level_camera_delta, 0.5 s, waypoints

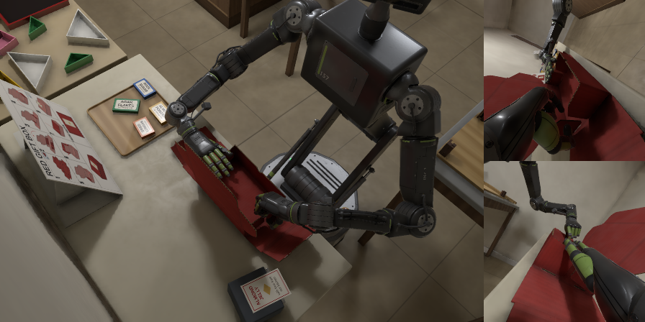R -22 1166 684, 41 82 -41, 47 -57 -67, 30, tips 55 104 75, 26 143 97, 4 153 102, -18 145 97, -40 125 82. L 116 1120 489, -43 89 -14, 58 16 -80, 16, tips 18 -24 107, 17 -65 109, 7 -44 65, -10 -41 58, -22 -40 54. Base. Camera 1171, 4 85 52, 100 -5 0

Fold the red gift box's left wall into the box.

R502515502504500498503t504497502i500500500m500500500r500499501l498494507 L527435487523501482499t499498499i500497500m500501508r500501507l500501505 B500500500
